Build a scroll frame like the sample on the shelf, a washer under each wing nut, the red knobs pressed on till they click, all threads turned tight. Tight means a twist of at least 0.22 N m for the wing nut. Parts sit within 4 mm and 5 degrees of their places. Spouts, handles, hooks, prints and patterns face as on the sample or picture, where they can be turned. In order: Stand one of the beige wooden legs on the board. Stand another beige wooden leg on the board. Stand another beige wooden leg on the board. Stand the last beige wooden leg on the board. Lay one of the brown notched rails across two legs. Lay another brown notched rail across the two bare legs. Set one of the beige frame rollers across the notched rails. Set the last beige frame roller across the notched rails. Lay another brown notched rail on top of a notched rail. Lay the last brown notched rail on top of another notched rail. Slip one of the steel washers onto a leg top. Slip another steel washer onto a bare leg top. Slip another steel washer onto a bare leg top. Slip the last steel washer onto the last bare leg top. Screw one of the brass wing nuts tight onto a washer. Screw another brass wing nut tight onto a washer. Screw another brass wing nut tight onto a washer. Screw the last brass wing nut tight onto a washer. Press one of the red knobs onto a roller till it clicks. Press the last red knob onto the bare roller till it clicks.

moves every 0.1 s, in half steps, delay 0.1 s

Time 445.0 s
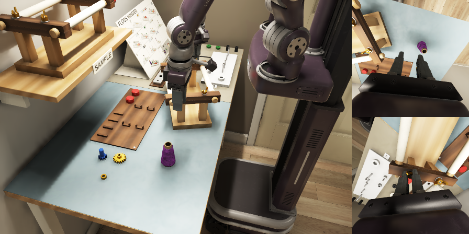C539 R518635518499600500410499457014e558521525 L501624422501600500474501403036e542510432

R502498502498616500500
R504498501498616500500
R504498501498614500500
R504498501498614500500
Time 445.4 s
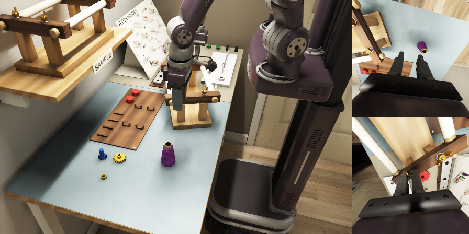C539 R518635518498600500407499538014e558521525 L501624422501600500474501403036e542510432

R505498503498616500500
R504498501500566500500
R504498501502478500500
R504498501502428500531
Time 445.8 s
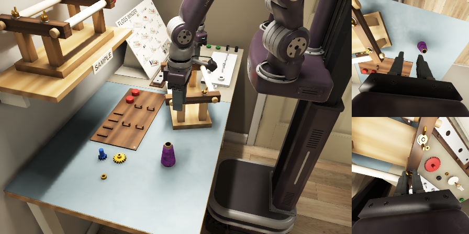C539 R518635518498600500443499582014e558521525 L501624422501600500474501403036e542510432

R504498501500432500500
R502498502500452500500
R502498502500460500500
R502498502500462500500
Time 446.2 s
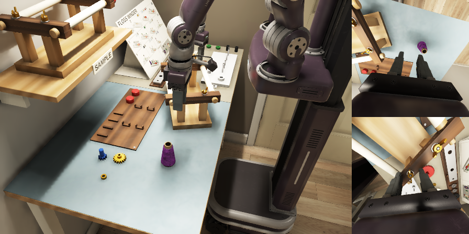C539 R518635518498600500413498550045e558521525 L501624422501600500474501403036e542510432

R502498502500462500500
R502498500500446500500
R502498500502416500500
R502498502502394500500
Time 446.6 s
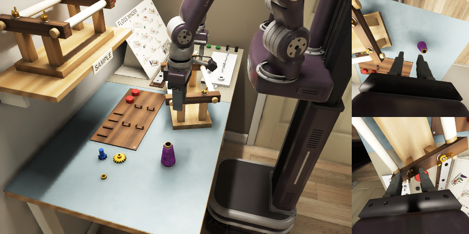C539 R518635518498600500401498515045e558521525 L501624422501600500474501403036e542510432

R502500502502388500500e504506501 Le498500500
R502500502500386500500
R502498502500386500500
R502498502502384500500
